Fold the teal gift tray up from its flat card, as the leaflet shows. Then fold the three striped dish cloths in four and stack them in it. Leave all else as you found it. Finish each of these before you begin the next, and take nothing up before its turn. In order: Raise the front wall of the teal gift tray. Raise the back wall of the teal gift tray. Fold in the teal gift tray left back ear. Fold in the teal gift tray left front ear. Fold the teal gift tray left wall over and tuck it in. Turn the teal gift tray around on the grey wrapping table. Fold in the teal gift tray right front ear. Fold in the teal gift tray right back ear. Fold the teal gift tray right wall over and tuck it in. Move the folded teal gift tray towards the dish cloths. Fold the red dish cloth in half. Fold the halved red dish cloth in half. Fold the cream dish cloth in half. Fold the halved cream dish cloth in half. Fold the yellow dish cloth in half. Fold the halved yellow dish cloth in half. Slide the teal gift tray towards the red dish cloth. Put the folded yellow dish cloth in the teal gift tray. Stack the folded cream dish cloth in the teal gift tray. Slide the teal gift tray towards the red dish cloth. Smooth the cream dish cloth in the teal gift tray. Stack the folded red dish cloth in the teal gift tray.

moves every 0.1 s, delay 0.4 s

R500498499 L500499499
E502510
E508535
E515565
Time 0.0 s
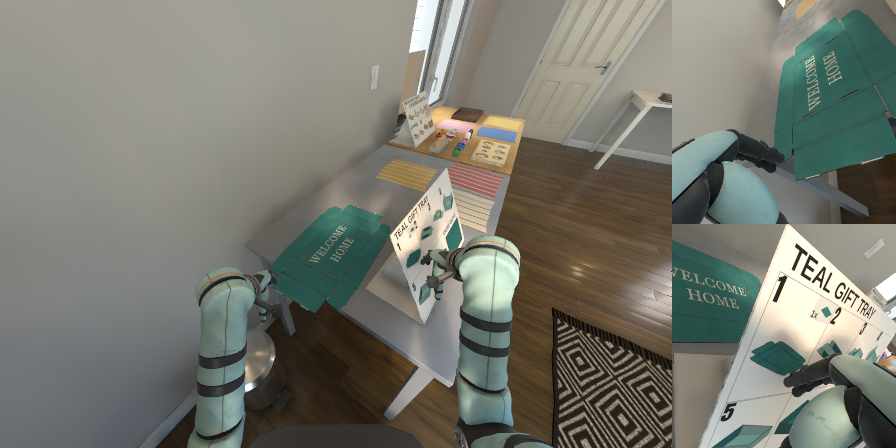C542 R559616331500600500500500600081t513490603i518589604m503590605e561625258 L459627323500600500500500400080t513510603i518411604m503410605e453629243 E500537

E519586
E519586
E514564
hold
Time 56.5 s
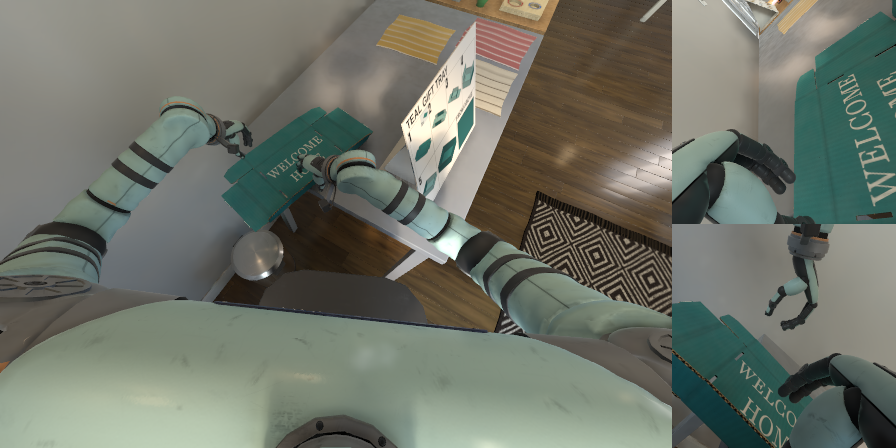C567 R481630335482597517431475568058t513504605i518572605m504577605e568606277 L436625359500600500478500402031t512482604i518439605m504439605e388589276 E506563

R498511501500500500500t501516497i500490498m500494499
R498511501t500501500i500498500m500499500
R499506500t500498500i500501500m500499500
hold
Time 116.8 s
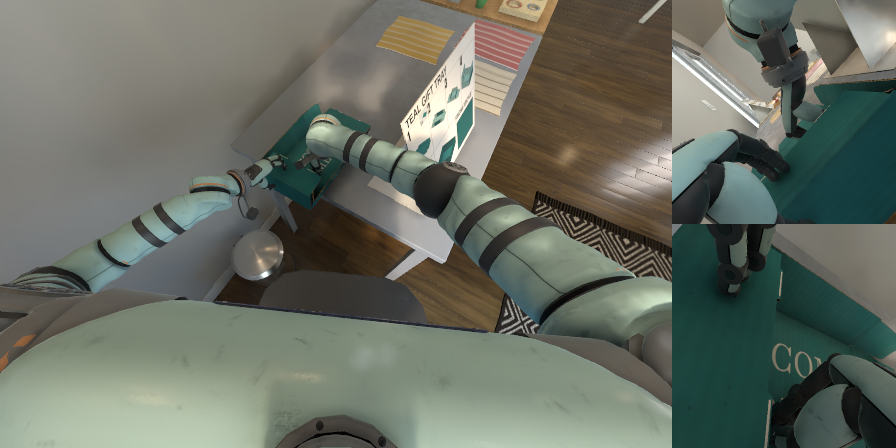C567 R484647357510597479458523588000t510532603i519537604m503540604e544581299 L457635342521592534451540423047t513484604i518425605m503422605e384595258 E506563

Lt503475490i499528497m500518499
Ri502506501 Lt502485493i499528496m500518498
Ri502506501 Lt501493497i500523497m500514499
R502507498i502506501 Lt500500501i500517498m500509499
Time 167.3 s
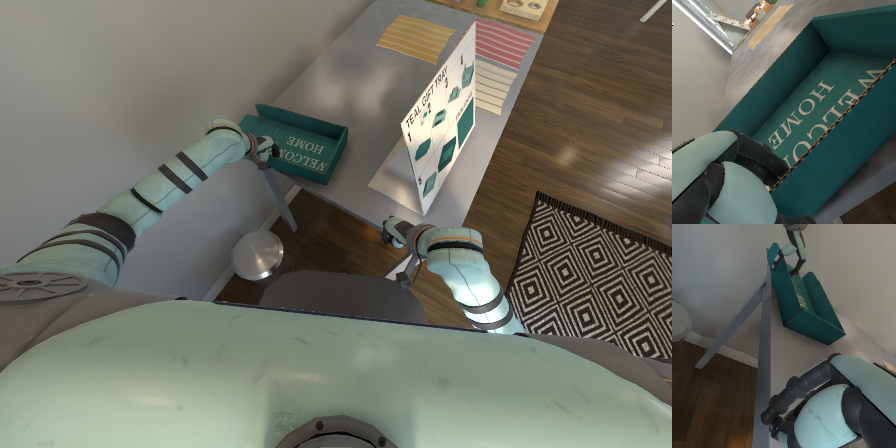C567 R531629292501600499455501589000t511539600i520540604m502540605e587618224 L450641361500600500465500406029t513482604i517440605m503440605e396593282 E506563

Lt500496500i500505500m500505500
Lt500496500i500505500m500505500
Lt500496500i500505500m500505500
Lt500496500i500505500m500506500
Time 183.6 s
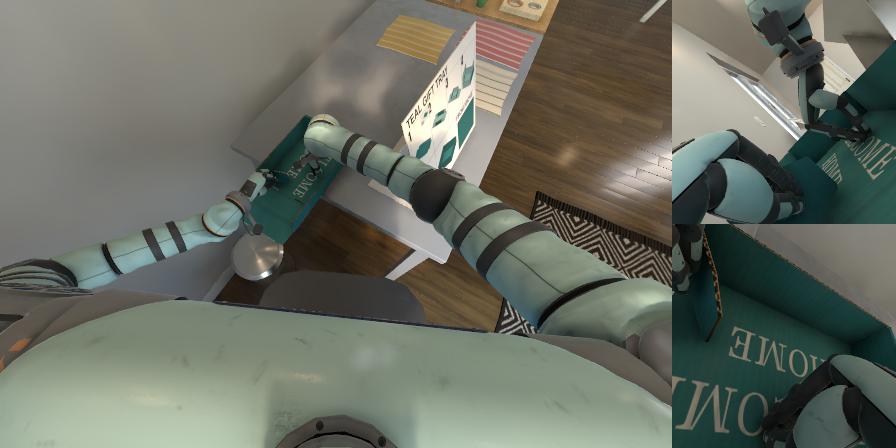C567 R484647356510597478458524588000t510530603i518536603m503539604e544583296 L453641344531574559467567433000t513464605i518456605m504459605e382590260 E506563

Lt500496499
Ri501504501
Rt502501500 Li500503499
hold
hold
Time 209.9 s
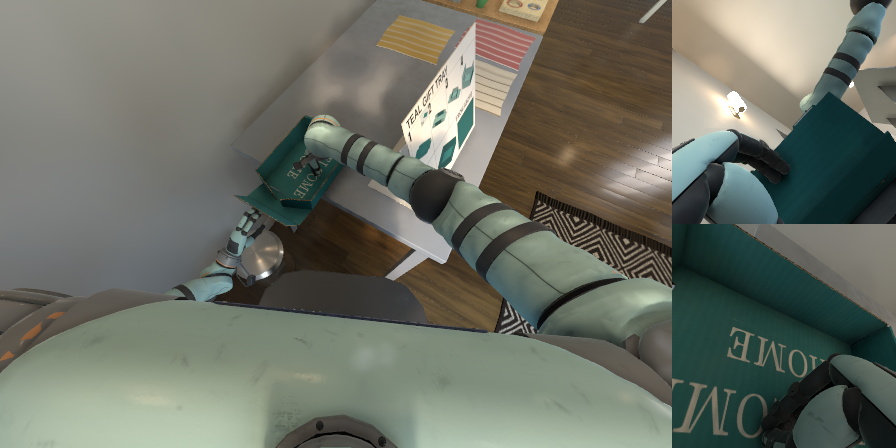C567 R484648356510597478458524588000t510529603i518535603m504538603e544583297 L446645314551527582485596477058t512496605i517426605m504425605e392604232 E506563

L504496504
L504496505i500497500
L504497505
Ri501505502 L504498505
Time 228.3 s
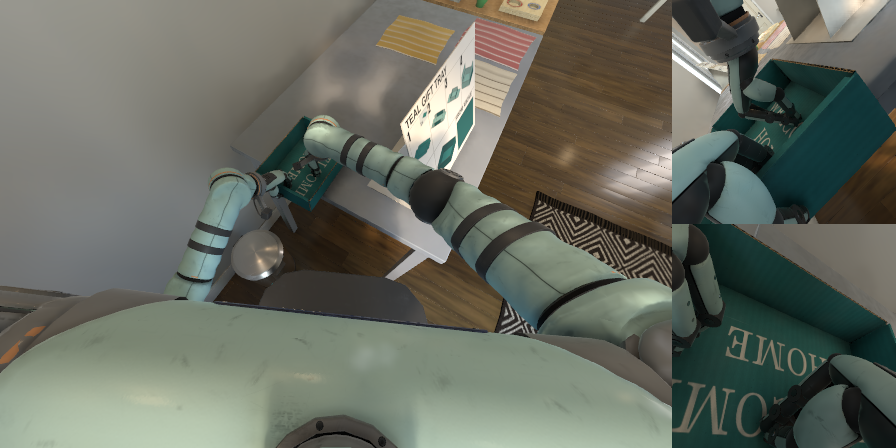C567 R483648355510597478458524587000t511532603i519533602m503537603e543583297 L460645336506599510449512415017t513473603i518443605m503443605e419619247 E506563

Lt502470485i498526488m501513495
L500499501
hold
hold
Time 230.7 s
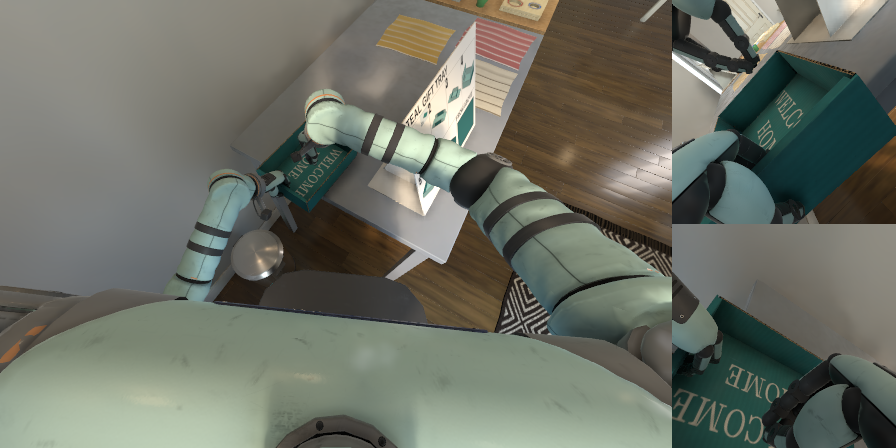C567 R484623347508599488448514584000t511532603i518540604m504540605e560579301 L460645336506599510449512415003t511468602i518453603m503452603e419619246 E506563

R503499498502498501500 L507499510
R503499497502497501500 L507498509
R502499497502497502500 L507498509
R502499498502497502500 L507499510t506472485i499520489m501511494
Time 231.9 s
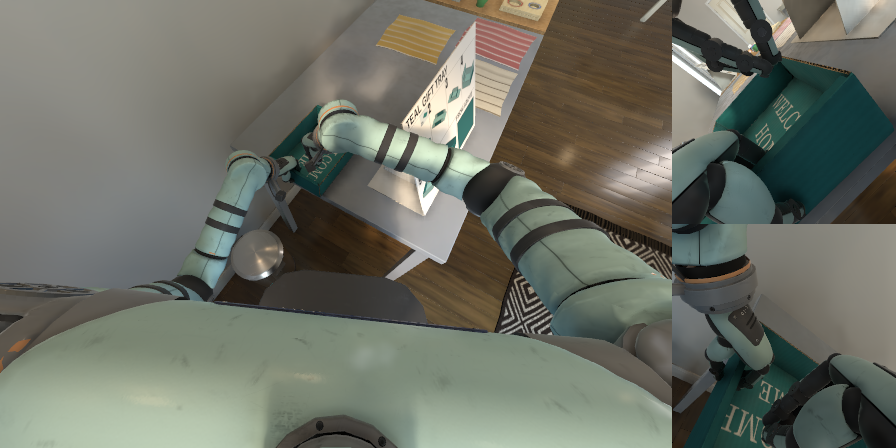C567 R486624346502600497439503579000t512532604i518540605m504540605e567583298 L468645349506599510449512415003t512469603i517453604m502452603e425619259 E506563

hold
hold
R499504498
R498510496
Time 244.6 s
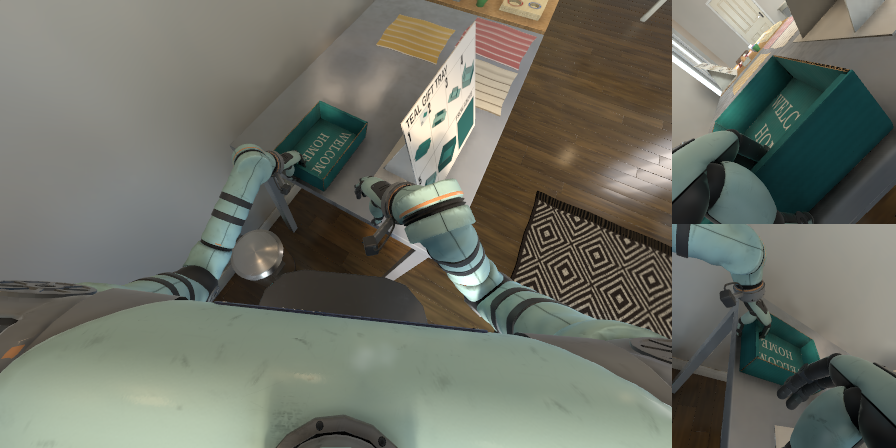C567 R516605303498600506461494592052t513507604i518572605m504572605e574615259 L470645353506599510449512415023t513479604i518443605m504442605e426618263 E506563

E443481
E410470
E383461
E366456
E362454
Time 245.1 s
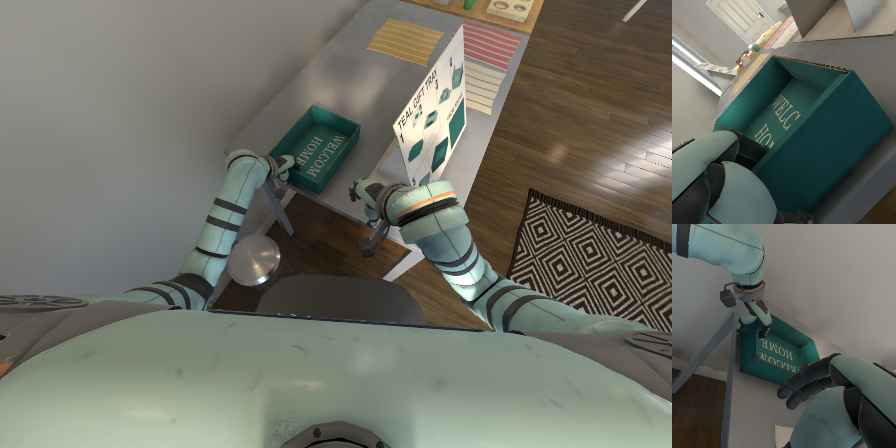C566 R512606303497600505455494589052t513507604i518572605m504572605e573616264 L463645350505599511454512412023t513479604i518443605m504442605e425618259 E502562

E372457
E394465
R501498499 E426476
hold
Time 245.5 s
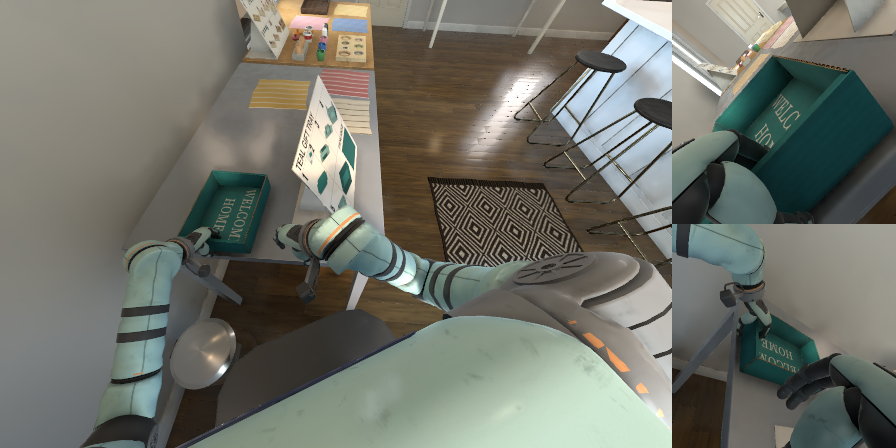C554 R472609295495600503414494550052t513507604i518572605m504572605e544619295 L405649307499599512510512401023t513479604i518443605m504442605e423622209 E469551

hold
hold
hold
hold
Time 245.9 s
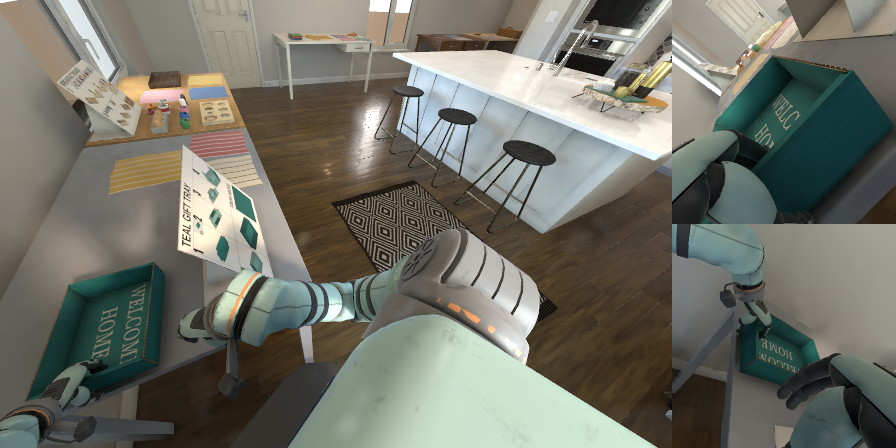C546 R451612279494600501401494516052t513507604i518572605m504572605e518622305 L384652266495599511545512411023t513479604i518443605m504442605e436625182 E448544

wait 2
R505511505500502495500 L501498500499500499500t500495500i500503500m500505500
R508523510499504491500 L500498500498500499500
R509526512498504490500 L500498500498501499500i500503500m500505500
R510526512498504490500 L501499500498501499500t500496500i500503500m500505500
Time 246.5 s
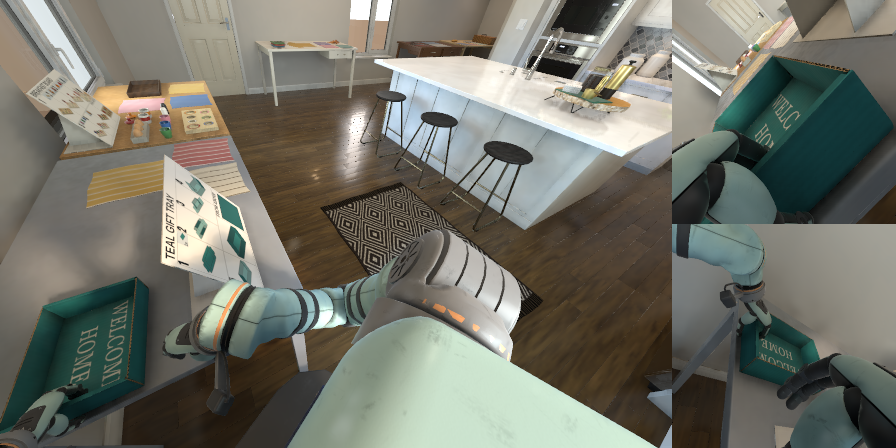C546 R449612277494600501401494512052t513507604i518572605m504572605e515622306 L382652262494599510548512413023t513479604i518443605m504442605e438625180 E446543

R510526512498504490500 L501499500498500499500t500496500i500503500m500505500
R510526512498503490500 L500498500498500499500i500503500m500505500
R509526511498503490500 L500498500t500496500i500504500m500505499
R510524513499504490500t500498500i500502500m500502500 L501498500499500499500t500501500m500500499
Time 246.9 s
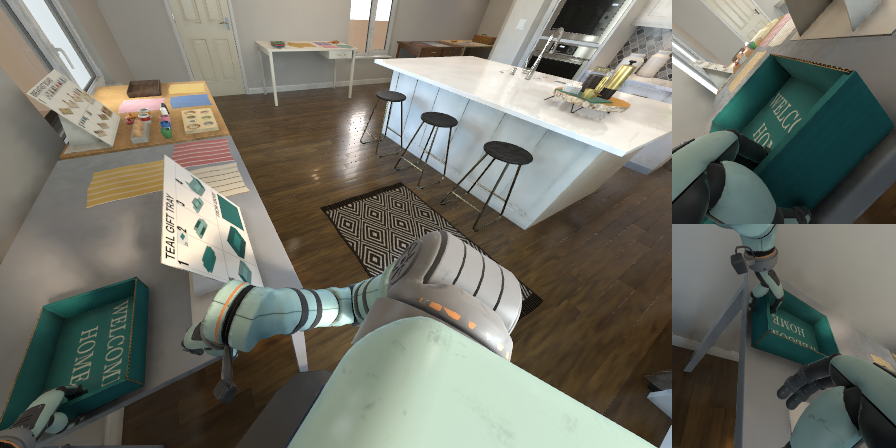C546 R452622281507600499402507517052t513507604i518572605m504572605e521623306 L382652262496600508547509412015t513474604i518446605m504448605e437624180 E446543

R514515519499506494500 L501498500i500504501
R517505525500507499500t500498500m500502500 Li500504501
R518501528500507500500 Li500505500
R519501529500508500500 Lt500496499i500504498
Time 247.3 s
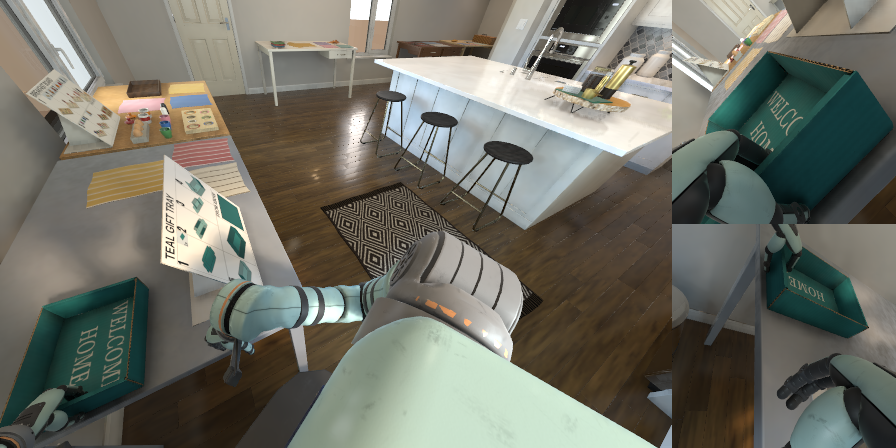C546 R458635287524597494406525523053t513507604i518572605m504572605e529623308 L382652262498600505547506412008t513472605i518451605m504451606e436624181 E446543

R519501528501508500500 Lt501487496i499508496m500503499
R518501528501507500500 Lt502479493i499512495m500506498
R518501528500507500500 Lt502478491i499513494m500506497
R519501528500508500500 Li499514494
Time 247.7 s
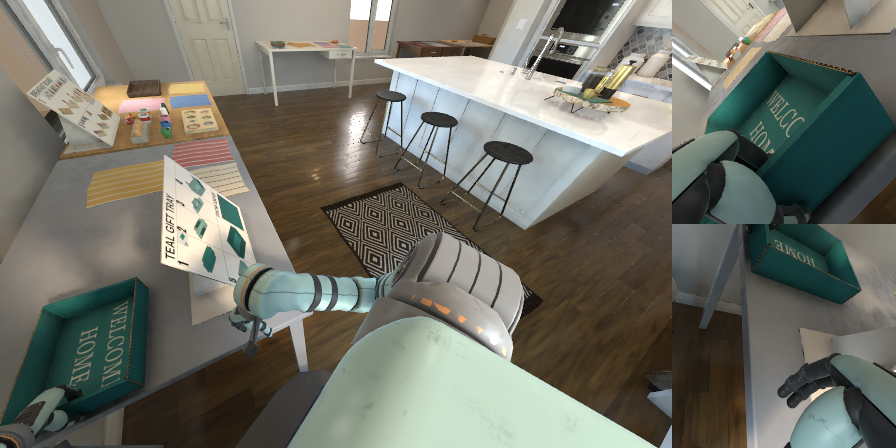C546 R464637298525596491409526532056t513505604i518574605m504574605e537622312 L382652262498600505548505412009t513474605i518453606m504451605e435624182 E446543

R519501528501508500500 Lt502480492i499515493m500506497
R519500528501508500500t500498500i500502500m500502500
R521497526501509500500t500495500i500505500m500505500
R524493524502511501500
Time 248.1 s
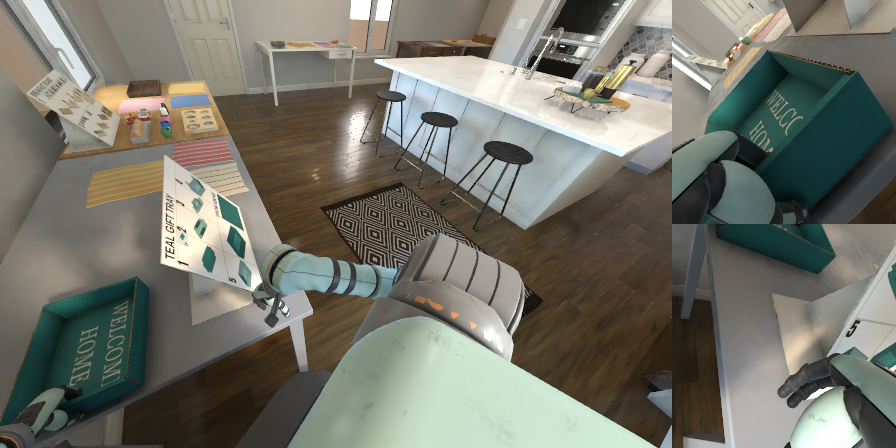C546 R472638311523597488413526542056t513505604i518574605m504574605e549618316 L382652262498600505548505412004t513470604i518454605m504452604e435624182 E446543

R525491523503511502500e525491494
R525491522503511502500
R525492523503511502500
R525492523503511501500
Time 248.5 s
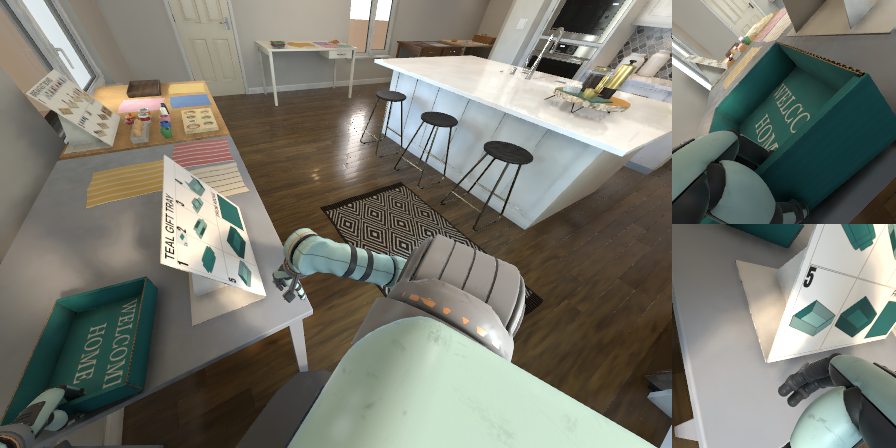C546 R482638324520597486421525556064t513501604i518578605m504578605e563612317 L382652262498600505548505412004t513470604i521455605m503452604e435624181 E446543

R525491523502511501500
R525491523502512502500
R525491523503512502500e516494490 Lt503479491
R525491523503511501500e514495490
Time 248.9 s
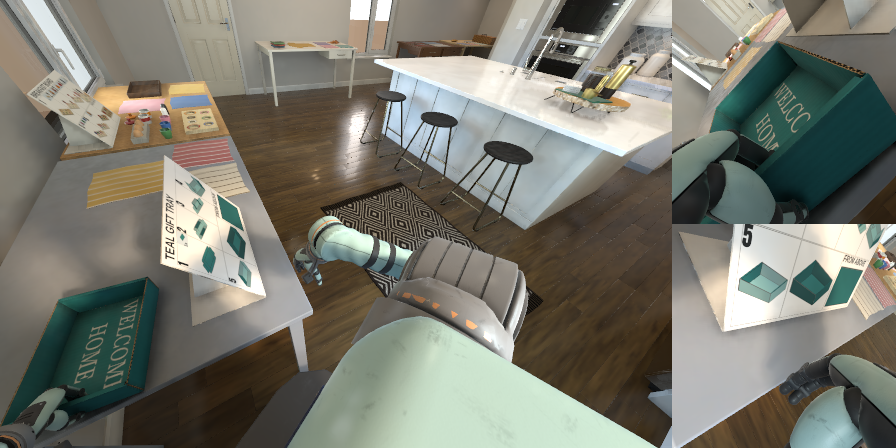C546 R492635334515598487429520568066t513500604i518578605m504579605e571609315 L382652262498600505548505412004t513470604i521455605m503452604e435624182 E446543

R525492522503511501500
R523492521503510502500
R514494512502506501500
R505497503
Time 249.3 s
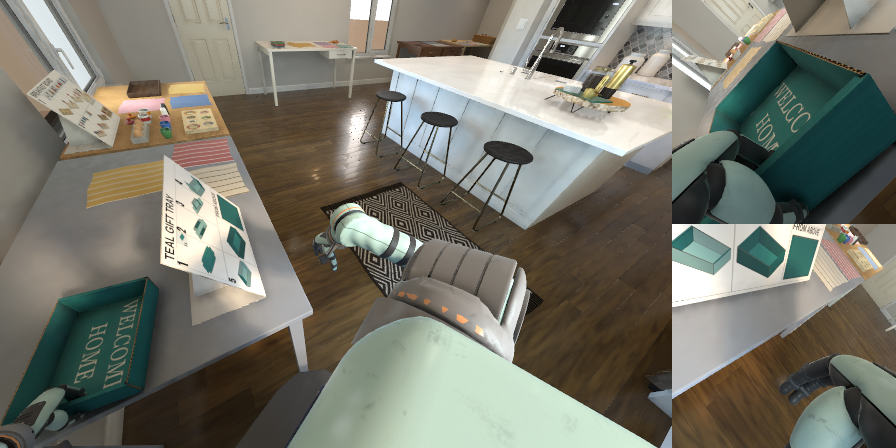C546 R502631344510599487442516580066t513500604i518578605m504579605e579605311 L382652262498600505548505412004t513470604i521455605m503452604e435624182 E446543

hold
hold
hold
Lt504479491i496515493m501507497
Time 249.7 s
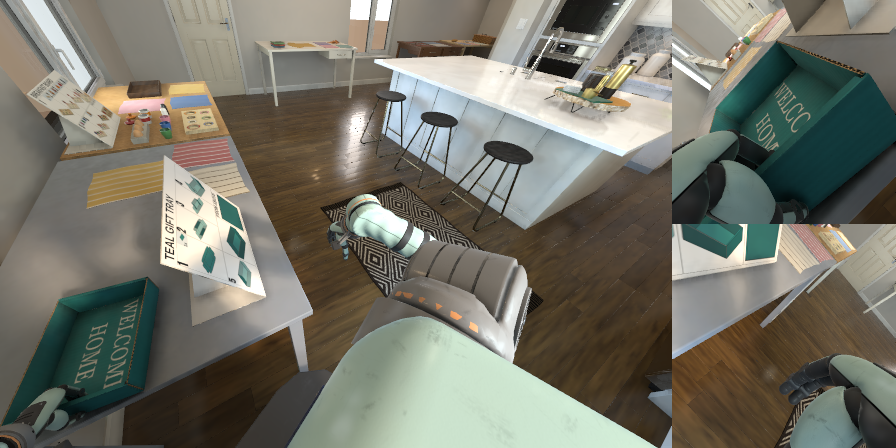C546 R510629352507599489451513586066t513500604i518578605m504579605e584603308 L382652262498600505548505412004t513470604i521455605m503452604e435624182 E446543

R500498499 L501498499
R499498499 L501497499i498514494
Li503512495
hold
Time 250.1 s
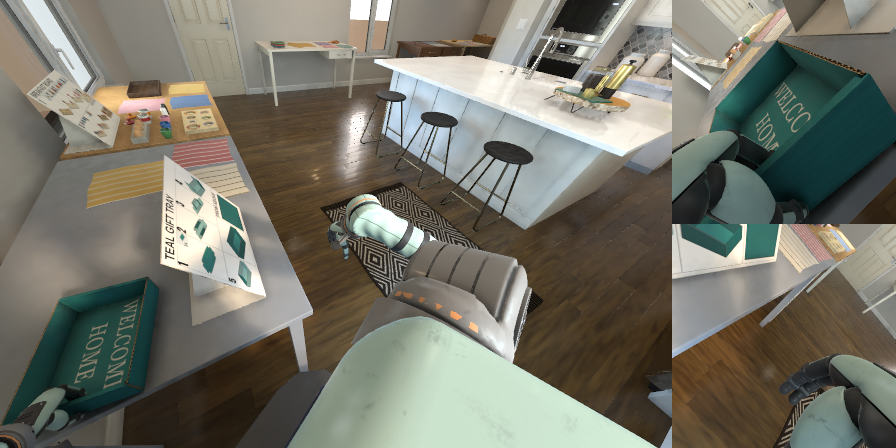C546 R510629352507599489451513586066t513500604i518578605m504579605e584603308 L382652262498600505548505412004t513470604i521455605m503452604e435624182 E446543

Li498515493
hold
L501496498
L502491496500501501500i494516492
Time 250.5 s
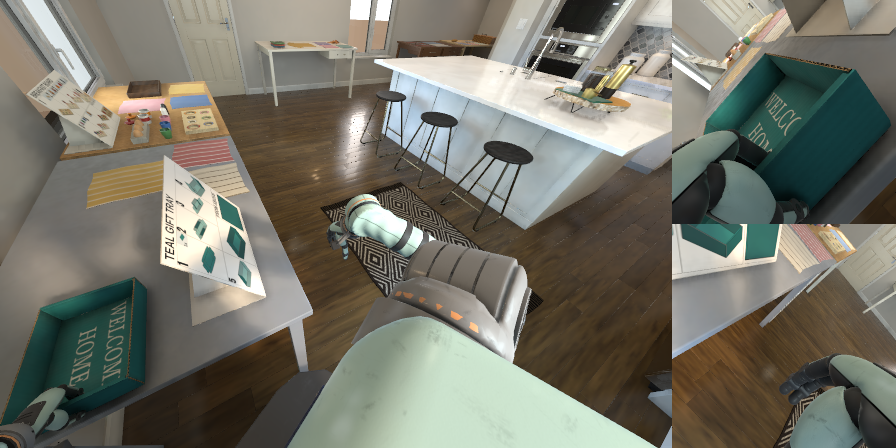C546 R510629352507599489451513586066t513500604i518578605m504579605e584603309 L382652262498600505548505412004t514470604i519454606m505453604e435624182 E446543

L502488496501501501500
L502487496
L502487495501501501500i496515493
L502487495502501501500
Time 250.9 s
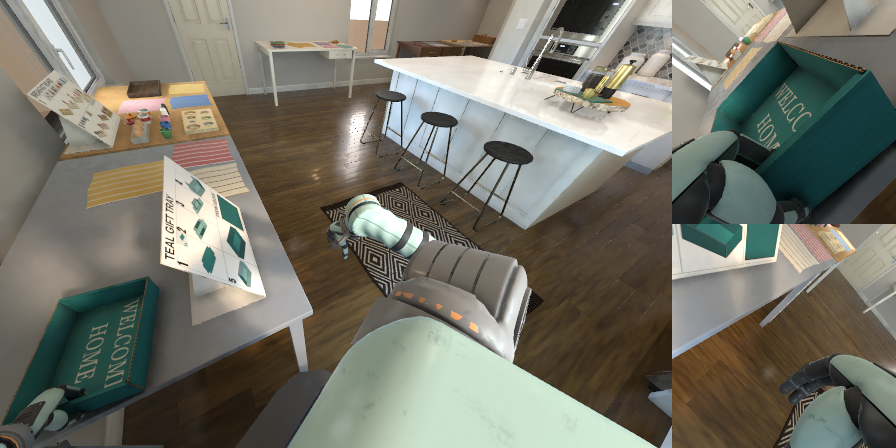C546 R510629352507599489451513586066t513500604i518578605m504579605e584603309 L382651262498600505547505412004t515470604i523455605m505452604e435624182 E446543

L502487496
L502487496502500501500
L502488496
L502487496501501500500
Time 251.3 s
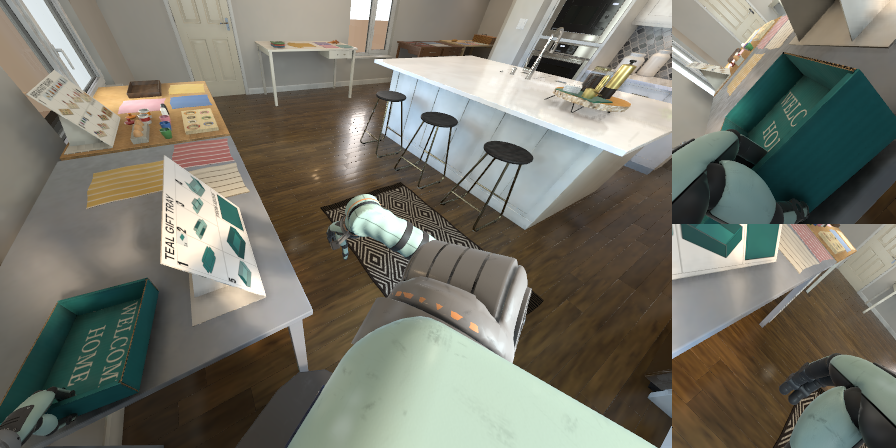C546 R510629352507599489451513586066t513500604i518578605m504579605e584603309 L383646260496600506546507411004t514470604i519454605m505452605e435624180 E446543

L502489497501501500500
hold
hold
Lt503481492m500508496
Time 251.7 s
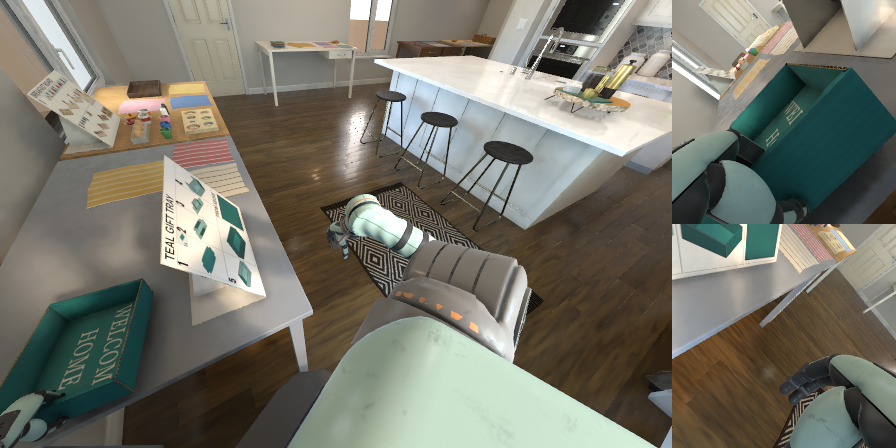C546 R510629352507599489451513586066t513500604i518578605m504579605e584603309 L384640259495600508545510411004t514469604i519453606m505452605e434624178 E446543

hold
L502495495501502501500
L507491489501505501500
L511488485501508500500
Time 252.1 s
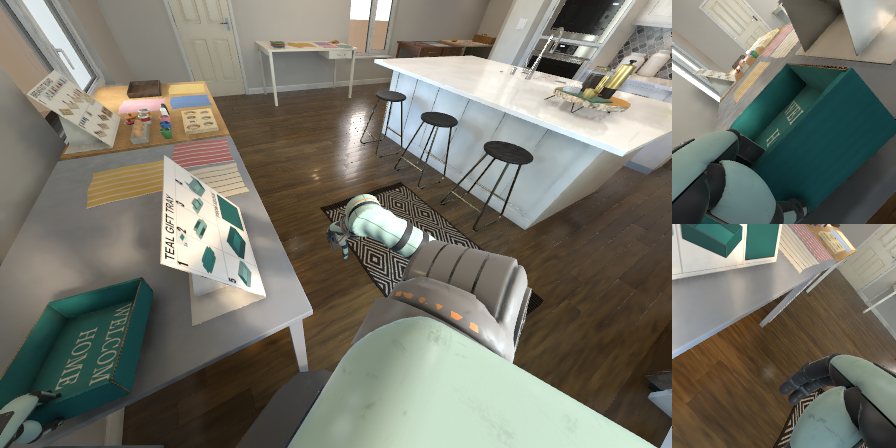C546 R510629352507599489451513586066t513500604i518578605m504579605e584603309 L384639259495600509545510411004t514469604i519453606m505452605e434623178 E446543

L511487484501508499500
L510487485500508500500e499498486
L511488485500509500500
L511488485501509499500
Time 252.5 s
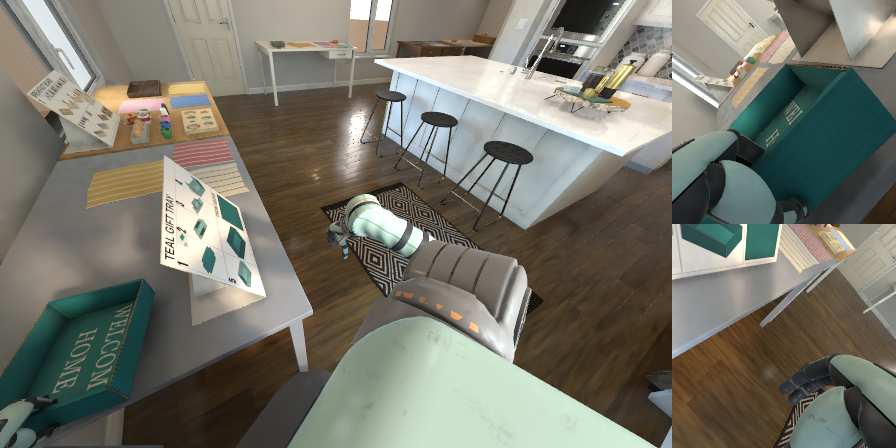C546 R510629352507599489451513586066t513500604i518578605m504579605e584603308 L387636255495599510539511408004t514469604i519454606m505452605e434623173 E446543

L511487484501508499500
L511489485500509500500
L510493488500511500500
L509495489500512499500
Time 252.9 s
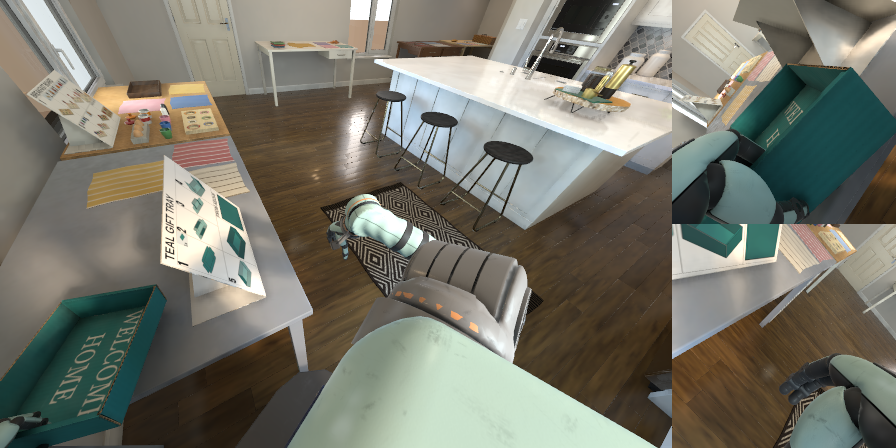C546 R510629352507599489451513586066t513500604i518578605m504579605e584603309 L391631249497599511527511404004t514469604i519453606m505452605e433621167 E446543

L509496489500512499500m499509495e498496490
L510496490500512500500
L510496490501512500500
L510496490501512500500
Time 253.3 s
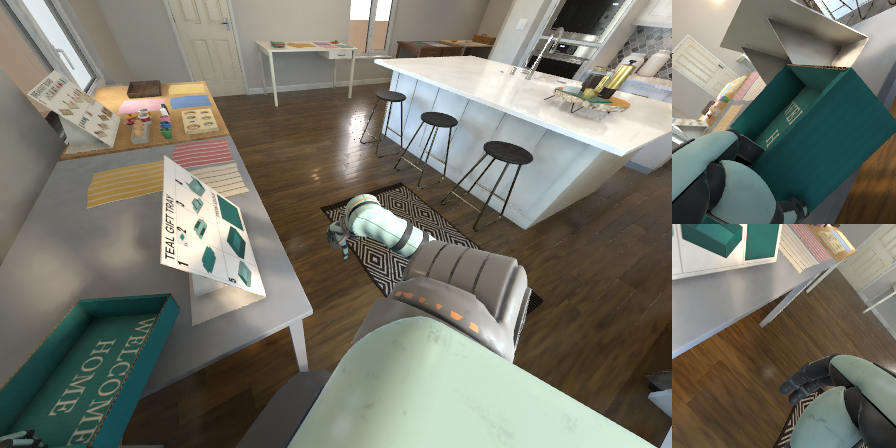C546 R510629352507599489451513586066t513500604i518578605m504579605e584603309 L395628244498599511513511402004t514469604i519453606m505452605e432619162 E446543

L510496490500512500500
L510496490500512499500
L509496490500512499500
L509496490500512500500
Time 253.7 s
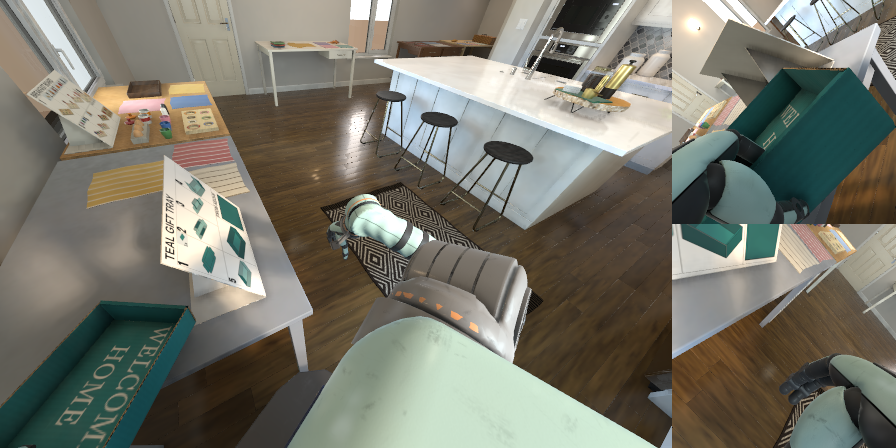C546 R510629352507599489451513586066t513500604i518578605m504579605e584603309 L399627240500599511495511401004t514469604i519453606m503452604e431617157 E446543

L510496490500512500500e497495493
L510496490500513499500e497495494
L510496490500512499500t502481493m501509495
L510495490500512500500
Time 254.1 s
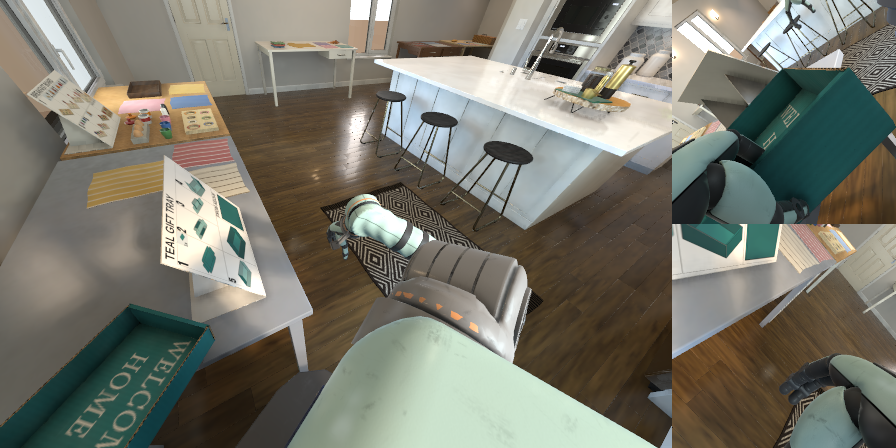C546 R510629352507599489451513586066t513500604i518578605m504579605e584603309 L404626235502599511475511404004t514469604i519453606m503452604e428613151 E446543

L510496490500512500500
L507497492500509499500
L503497496500505499500
L501498499
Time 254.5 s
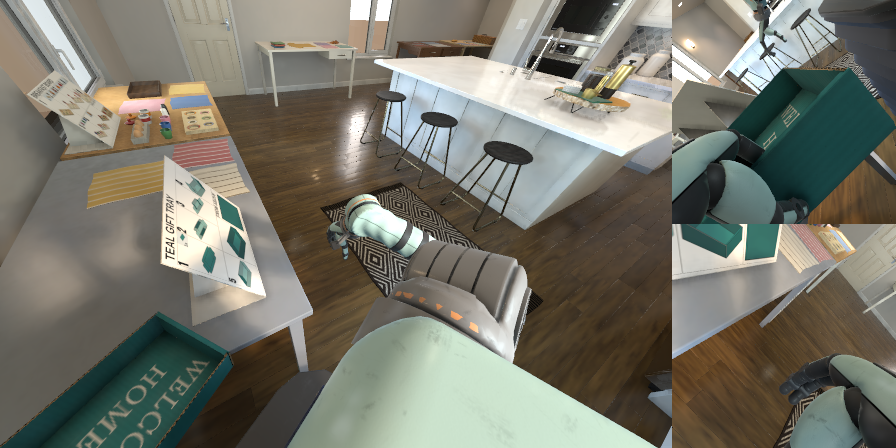C546 R510629352507599489451513586066t513500604i518578605m504579605e584603309 L408625231504599510459511409004t514470604i519453606m504453604e427612149 E446543

hold
hold
hold
E502500
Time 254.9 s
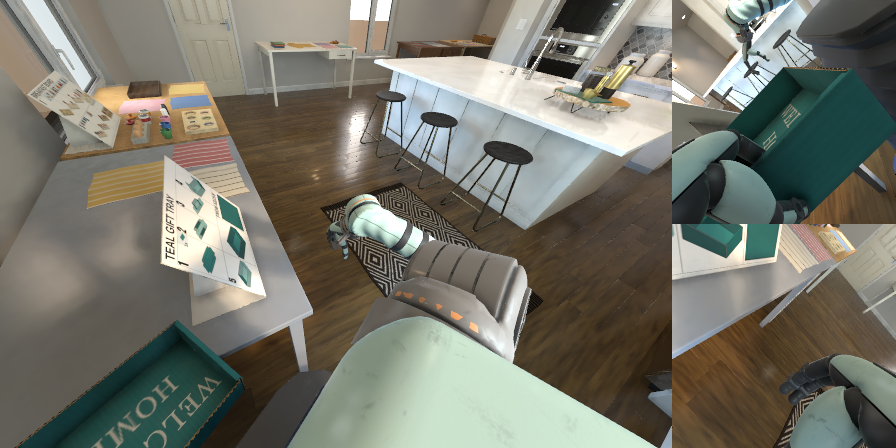C546 R510629352507599489451513586066t513500604i518578605m504579605e584603309 L411624229506599509449511415004t514470604i519453606m504452604e425609147 E446543

E517505
E545514
E579525
E609534
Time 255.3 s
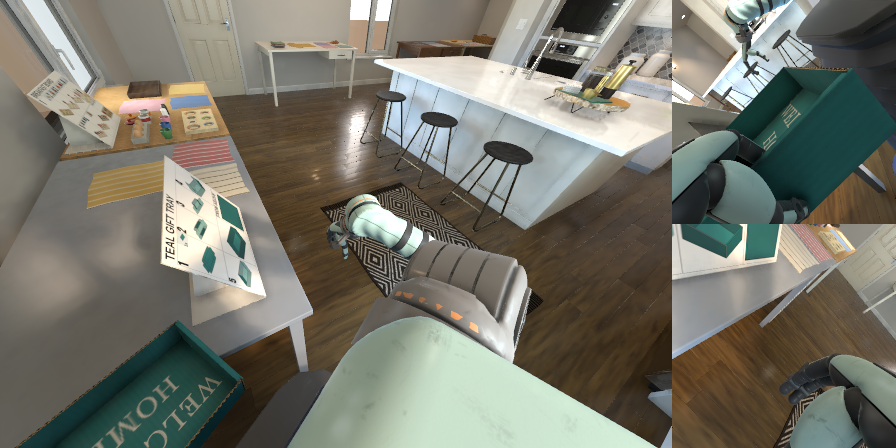C546 R510629352507599489451513586066t513500604i518578605m504579605e584603309 L411624229506599509449511415004t514470604i519453606m504453604e425609147 E446543

E628540
Lt501481492i497515493 E633542
E623539
E600532
